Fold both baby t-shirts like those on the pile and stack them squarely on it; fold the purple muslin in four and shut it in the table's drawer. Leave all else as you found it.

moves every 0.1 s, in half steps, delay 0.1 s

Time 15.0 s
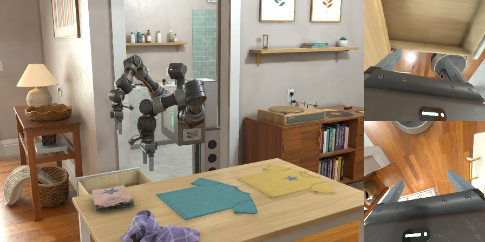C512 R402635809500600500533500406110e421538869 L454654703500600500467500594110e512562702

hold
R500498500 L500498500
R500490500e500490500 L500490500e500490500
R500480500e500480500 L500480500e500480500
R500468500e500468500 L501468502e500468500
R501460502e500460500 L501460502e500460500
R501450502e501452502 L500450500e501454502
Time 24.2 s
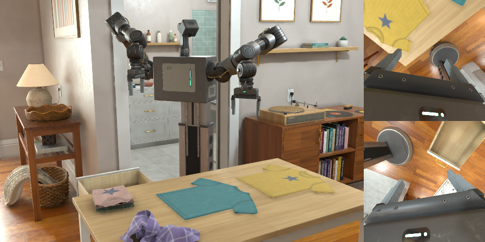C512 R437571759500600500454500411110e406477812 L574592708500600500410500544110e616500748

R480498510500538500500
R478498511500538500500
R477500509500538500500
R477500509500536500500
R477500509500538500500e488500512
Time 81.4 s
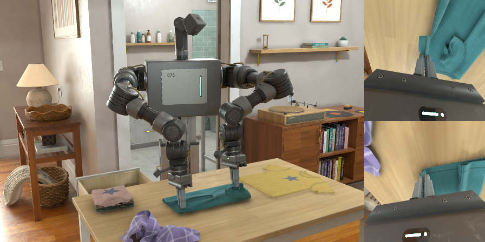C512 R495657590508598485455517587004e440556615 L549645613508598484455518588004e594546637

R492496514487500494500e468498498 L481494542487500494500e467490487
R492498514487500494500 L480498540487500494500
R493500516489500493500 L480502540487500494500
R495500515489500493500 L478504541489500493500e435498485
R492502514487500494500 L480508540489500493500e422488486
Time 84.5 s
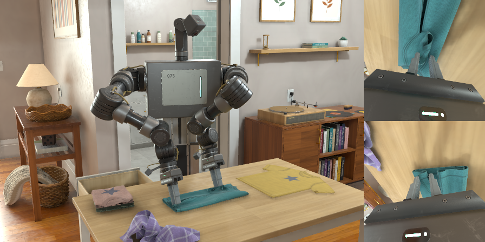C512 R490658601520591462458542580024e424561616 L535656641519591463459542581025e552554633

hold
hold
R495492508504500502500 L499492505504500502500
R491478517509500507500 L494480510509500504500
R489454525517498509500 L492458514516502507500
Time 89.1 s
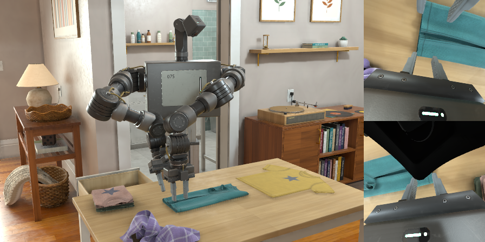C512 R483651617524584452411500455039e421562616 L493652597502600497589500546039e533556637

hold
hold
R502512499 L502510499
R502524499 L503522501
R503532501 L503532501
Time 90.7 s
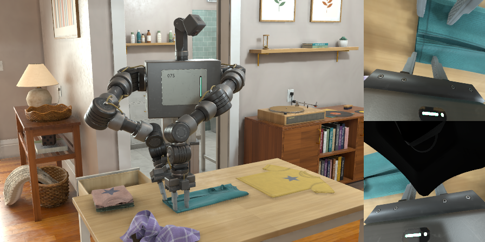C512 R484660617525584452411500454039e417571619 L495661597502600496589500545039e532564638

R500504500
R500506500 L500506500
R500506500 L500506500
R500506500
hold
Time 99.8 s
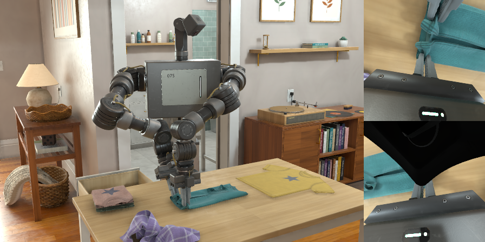C512 R490656620525585453411501454007e425570618 L500658600501600498589500546005e541561635

R531450517504500502500 L533448516507500503500
R535452519505500504500e583436490 L536452518507500503500
R540456520505500504500e592424494 L539456519509500504500
R543458521505500504500e593416500 L541460522
R544464523505500504500e587426509 L544462523507500503500
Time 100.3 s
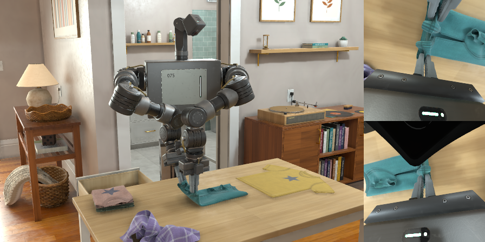C512 R498645624523587456411500454007e443556615 L508646604498600504589500546005e555552632

R545466524505500501500e576436511 L548466525507500503500
R547470528505500501500 L548470525509500504500
R550476529505500501500e568456520 L549476527509500504500
R554480528505500504500e574456526 L553480527507500503500
R553486527505500504500e566468526 L556484527507500503500
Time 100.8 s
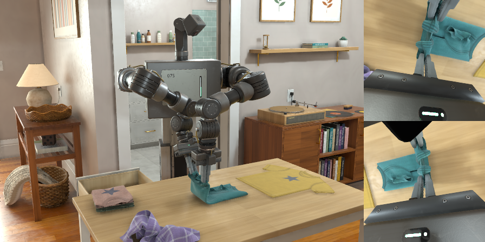C512 R509637630521589460411501454007e461542618 L520638610495599510589500546005e570547632

R554492528e555486523 L556492527507500503500
R554498528505500501500e550498521 L554498528508500502500
R555504530505500501500 L554504528508500502500
R554506528505500501500 L554506528508500502500
R554512528504498502500 L554512528507500503500
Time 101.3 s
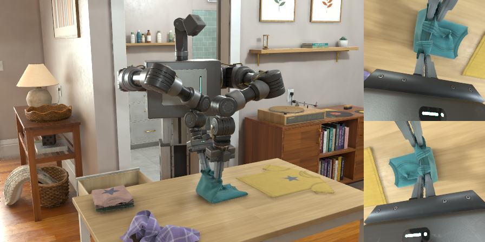C512 R523636637519591463411500455007e476538625 L533637617492599515589500546005e586546634

R554518528504498502500e540530520 L553520527507500503500
R549526527505500501500e538542517 L550526526507500503500
R545532524505500501500 L547530523508500505500
R544536523505500501500 L544536523508500505500
R541540522505500501500e523560519 L542542519507500503500
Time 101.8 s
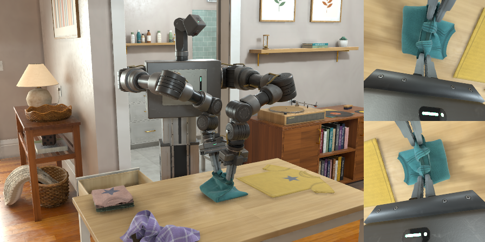C512 R535642643517593467411500454007e486545630 L546643624489597521589500546005e599550639

R538544521504500502500e509588511 L539546519507500503500
R532548518504500502500e504598514 L534546517507500503500
R524548513504500502500e499588514 L524546513507500503500
R520542509504500502500e497572514 L520540509505500501500
R511532507e498552513 L514532508
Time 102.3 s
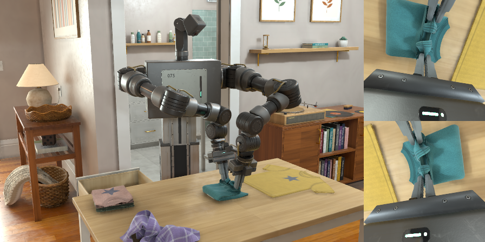C512 R544654648515595471411500454007e489567635 L554655628486595527589500546005e605559642

R508520505e497532507 L508520505503500501500
R502508503
R501504502502500499500 L500502500
L500500500
hold
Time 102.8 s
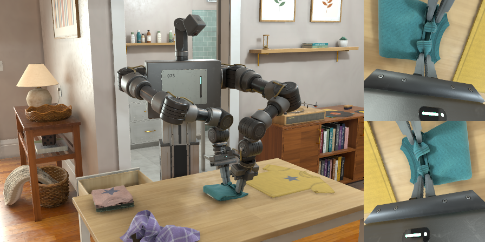C512 R545657649515595472411500454007e489571636 L555657628486595528589500546005e606560643

hold
hold
R501498502498500501508 L503500501500500500510
R504498502e499510503 L504498502
R507496503500500500514e499518505 L507498503500500500521
R507498503500500500500e496520505 L508496505
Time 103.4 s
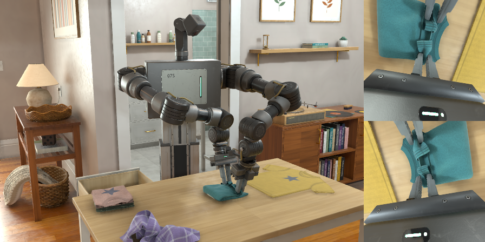C512 R546656649515595471411500454022e489572636 L556657629486595528589500546017e606560643

R504498502499500498505e500518507 L508496505498500501506
R504498502e499516505
Re500512504 L504500502
hold
R500500500
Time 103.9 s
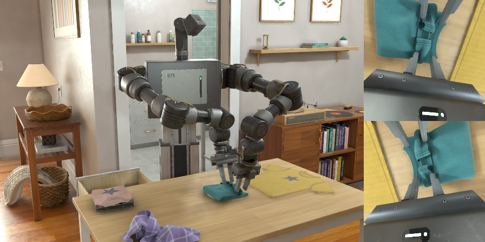C512 R547656649515595471411500454030e488576637 L557657630485595527589501546031e608560644

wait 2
R500488500 L503488501
R500480500 L505474501
R500482500 L511452503499500498500
L515440502
L514452503501498497500
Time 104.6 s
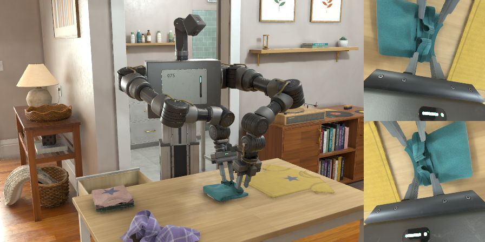C512 R547653649515595471411500454030e489574637 L558652630486595527589500546031e610557645

hold
hold
hold
hold
hold
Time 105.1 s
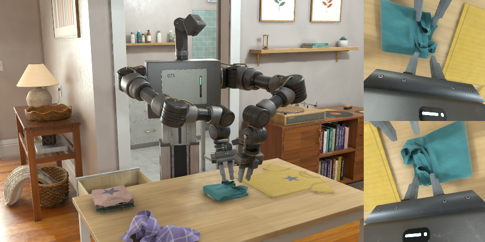C512 R547653649515595471411500454030e489574637 L560646630487595527588499547031e612553646

hold
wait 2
R500498500503500501515e501490497 L503494498500500500510e502488499
R498494501e501484495 L509486495497500499500
R498486501507498503500e500478493 L517472490
R498480501510498506500e502472492 L526460489499498498500
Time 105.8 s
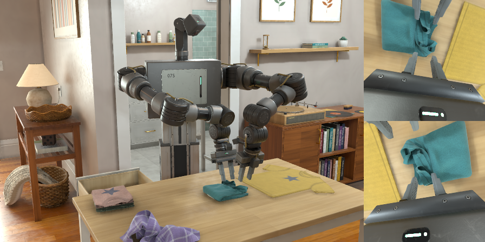C512 R546653650515595472411501454043e489573636 L561645629487596526588499547040e612551646

R498474497514500508500e503456489 L536448486499498498500
R496470493514500508500e502450487 L541444487496498498500e524448516
R494464490514500508500e499444487 L545442490495494496500e524438521
R492462486513500506500e494442485 L546442491494488494500e527442526
R485460479513500506500e490438483 L547442493493484492500
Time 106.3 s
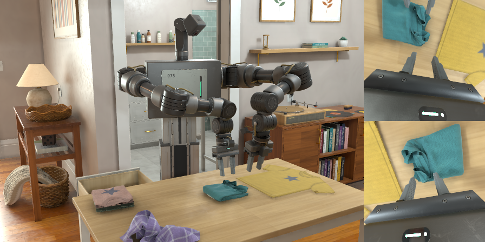C512 R546646648509598483411500454045e489563633 L571632626488597523587499550041e618540649

R476460472512500504500e481438479 L550444494493482492500
R470458465510500506500e472430477 L554446496492482491500e530446535
R462456460510500506500e465426477 L555448498492480491500e526446536
R455454452510500506500e458430476 L554446501490480492500
R450452448512500504500e452430478 L553446503490482492500
